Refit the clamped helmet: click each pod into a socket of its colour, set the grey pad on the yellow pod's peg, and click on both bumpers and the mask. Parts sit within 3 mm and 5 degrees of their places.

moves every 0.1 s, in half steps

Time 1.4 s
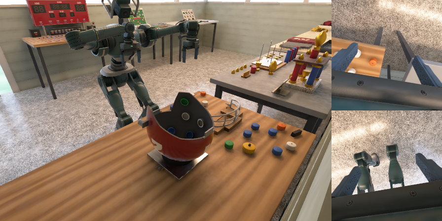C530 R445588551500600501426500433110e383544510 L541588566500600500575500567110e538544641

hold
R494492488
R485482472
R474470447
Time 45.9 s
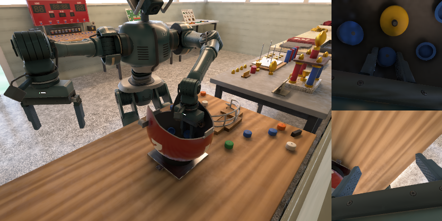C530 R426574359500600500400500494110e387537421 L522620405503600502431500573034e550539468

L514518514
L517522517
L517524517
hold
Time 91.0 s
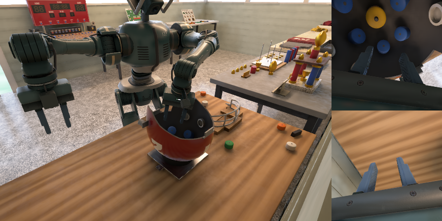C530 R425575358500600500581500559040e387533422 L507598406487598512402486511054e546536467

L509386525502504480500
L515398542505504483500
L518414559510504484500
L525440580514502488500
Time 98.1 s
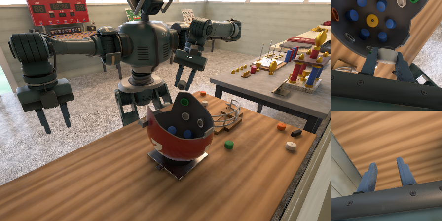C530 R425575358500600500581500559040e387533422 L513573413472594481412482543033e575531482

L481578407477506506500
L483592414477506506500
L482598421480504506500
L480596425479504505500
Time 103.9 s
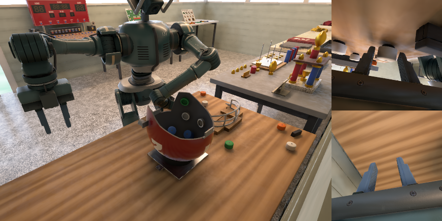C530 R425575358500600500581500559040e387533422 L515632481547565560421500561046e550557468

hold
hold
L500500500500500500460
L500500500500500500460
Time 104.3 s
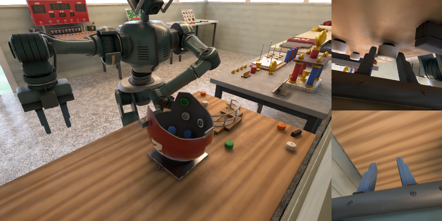C530 R425575358500600500581500559040e387533422 L515632481547565560421500561037e550557468

L500500500500500500460
hold
hold
hold
L499480496497500503500
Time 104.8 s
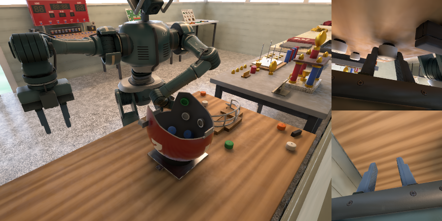C530 R425575358500600500581500559040e387533422 L515632481546565560421500561034e550557468

L494458489493500507500
L484438471485500516500
L474426447479498524500
L465422430474498527500
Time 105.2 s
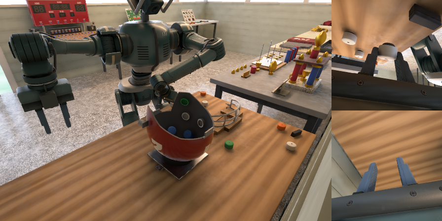C530 R425575358500600500581500559040e387533422 L511617473536578551420497560034e555547469

L462426421474498527500
L460428414474498527500
L462430410472496526500
L463434406472496526500
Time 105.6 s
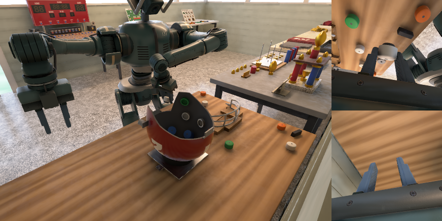C530 R425575358500600500581500559040e387533422 L502602454517593533420493560034e557537470

L466438403472496526500
L470444396471496525500
L477454391469496526500
L490470390468496525500
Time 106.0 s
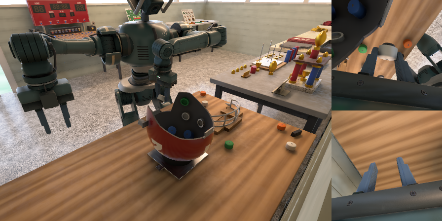C530 R425575358500600500581500559040e387533422 L496590430497599512420490559034e556533471

L502488388469494523500
L514510391471494522500
L521528389468494522500
L526542392468492522500
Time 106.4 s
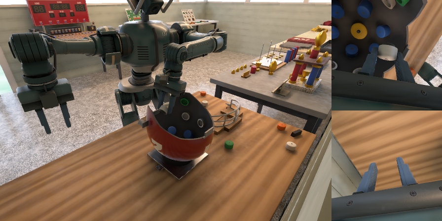C530 R425575358500600500581500559040e387533422 L499593406480597489419490558034e557538470

L529550395468492522500
L525554399466492523500
L522552405464492523500
L513540426471492519500
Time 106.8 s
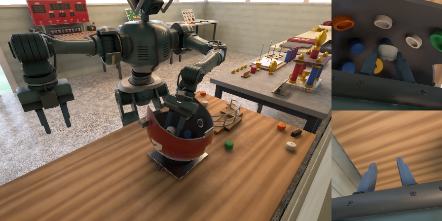C530 R425575358500600500581500559040e387533422 L504603385465587465418489556034e558551470

L502526449478494515500
L497514475487498507500
L498506493
hold
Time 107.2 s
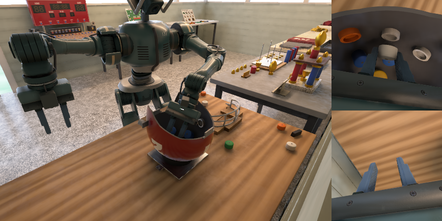C530 R425575358500600500581500559040e387533422 L503606380462582458417490555034e557556470

L499502501500500500500
hold
L496502496
L491502489499500501500
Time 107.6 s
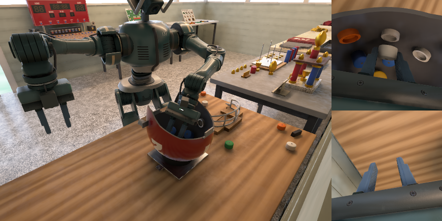C530 R425575358500600500581500559040e387533422 L503606379462582458417490555034e557556470

L490502487
L493502490
L494502492
L491502492
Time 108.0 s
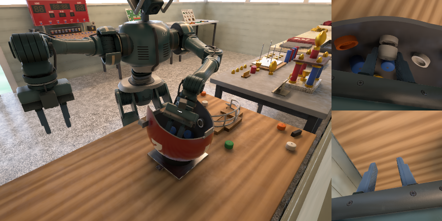C530 R425575358500600500581500559040e387533422 L501606377461582457417489555034e553556469

L491502489
L490502487
L486504483
L486506483
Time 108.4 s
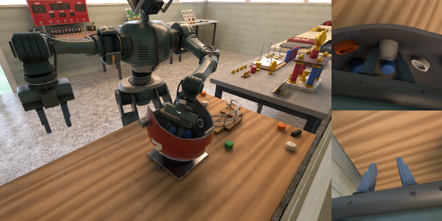C530 R425575358500600500581500559040e387533422 L500606375462582458417489555034e550556468

L483506478
L480508475
L480508472496498501500
hold
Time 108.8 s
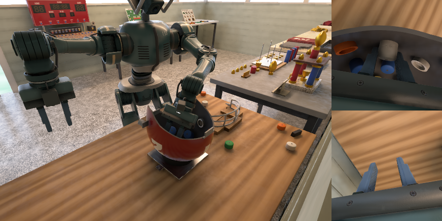C530 R426574359500600500581500559040e387533422 L500606375462583460417489555034e546556467

hold
hold
L484506482
L490504490
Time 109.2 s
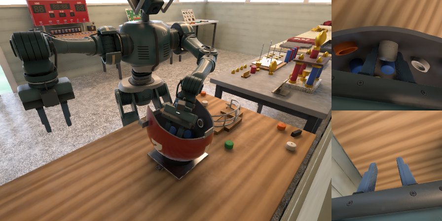C530 R425575359500600500581500558040e387533422 L500606375462583459417489555034e547556467

L494504497
L497502503
L499502504
hold
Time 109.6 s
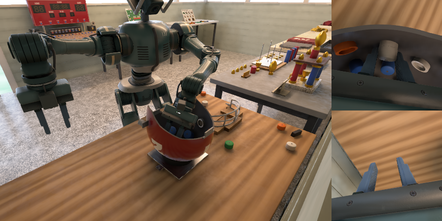C530 R425575358500600500581500558040e387533422 L500606375462582457417490555034e551556468

hold
L497502500500500500510
L496502499500502500506
hold
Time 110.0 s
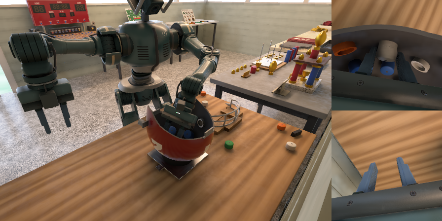C530 R425575358500600500581500559040e387533422 L500607375461582457417490555040e550557468

hold
hold
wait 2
R514504514497486500514 L510498513
R532508533494468500500 L520494528
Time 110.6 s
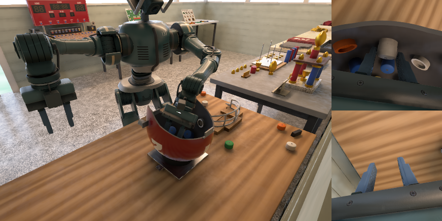C530 R427576360500600499576501565048e386533422 L501606377461582457417490555040e552556468

R552510553489448500500 L527486535504496499500
R566514567484434499500 L532478536510492498500
R575518578483426497500 L547458540514488497500
R576518582482424499500 L563440547515486495500
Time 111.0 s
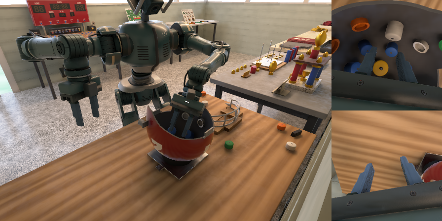C530 R442579376504599487535511593054e380536426 L510599385466586461413488548040e563551473

R581518583482422499500 L572426550515482495500
R582518585482422499500e497500503 L576422551515480495500
R581520583482422499500e500498500 L577428552514480494500e547440537
R581520583480422498500e508500494 L579436557514478494500
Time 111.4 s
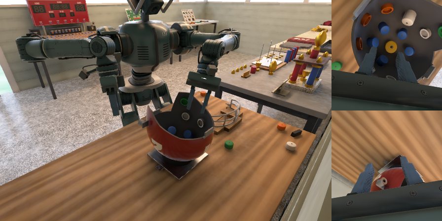C530 R460583395515596477477526594054e378537427 L527583397476591465406488533040e575539481

R582520585480424498500e518500487 L585450562515478495500
R583520583479424496500e525498483 L589462569517478494500
R583520583479424496500 L592474578518478495500
R583522583479426496500 L592482583518476495500
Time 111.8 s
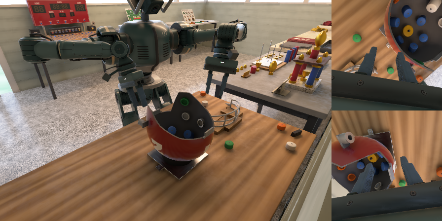C530 R478588413532592475432540561054e384536423 L547575413485595473402488514040e586532493

R586524583480424495500 L593490585518476495500
R586524583479424493500e563502469 L592494586518476495500
R586524583477424492500e572502469 L591496588518476495500
R585524585477426492500e577506469 L589498589518478495500
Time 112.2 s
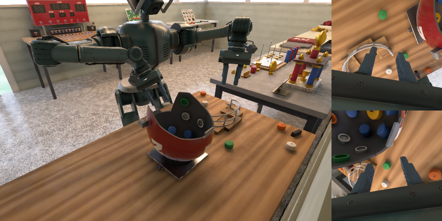C530 R497593432549586483414550506054e397537416 L567574432493598484401492494040e596530509

R585526588476426491500e589512472 L588500590518476495500
R584528586474426489500e590516476 L586502589518476495500
R584530589473426485500e593520481 L585502588517476494500
R582530591471428484500 L579502582515478495500
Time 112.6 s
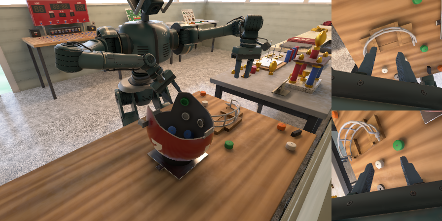C530 R515600452562578498432553449054e418540410 L586574452498600495403497475040e601531526

R581530589470430485500 L560502564511484497500
R581532589469430484500 L540502542508490497500
R579538591467430482500 L520500522506494497500
R576538588467432479500e605518521 L506500506
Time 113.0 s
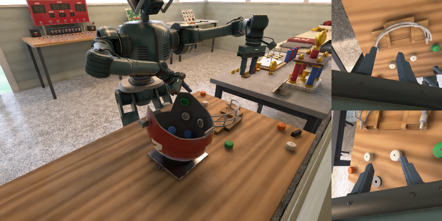C530 R532607473568571516477542412054e442545411 L593574460500600500405500468040e603532533

R576542588464432477500e607512531
R575546584461432477500e605510541
R571550574463436478500e588528544
R566550564464442477500e569550541
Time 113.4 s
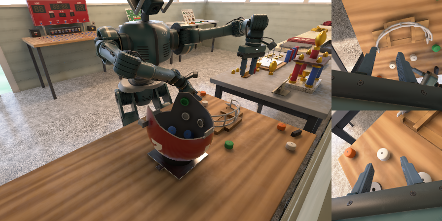C530 R548617491568566532530515406054e464549420 L593574460500600500405500468040e603532533

R549544544471456481500e544548532
R532532525479472488500e529528522
R517516508489488495500e514512511
R507506501
